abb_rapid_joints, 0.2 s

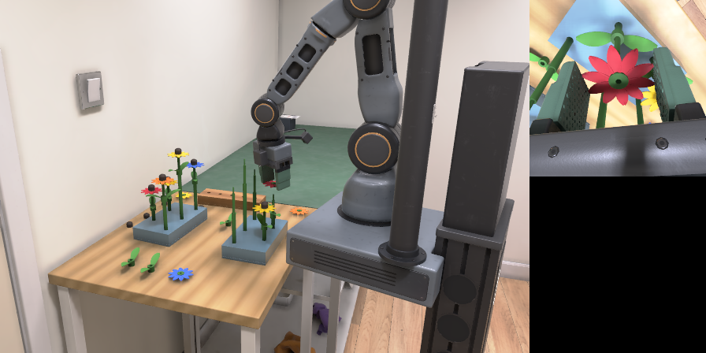R joints -9 1 144 -10 40 129, 314 17 171, -5 -13 -99, -93 38 0, 56. Torso joints 534. Base. Camera -246 964 544, 50 -81 -31, -85 -53 1
MoveAbsJ [-8.8,1.1,143.5,-10.5,39.8,129.5], vmax, fine, tool0;
g_MoveTo 55.8;
Set_torso [534.0];
Set_base [0.0,0.0,0.0];

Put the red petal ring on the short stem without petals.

MoveAbsJ [-8.7,1.7,143.5,-10.6,39.2,129.5], vmax, fine, tool0;
g_MoveTo 51.0;
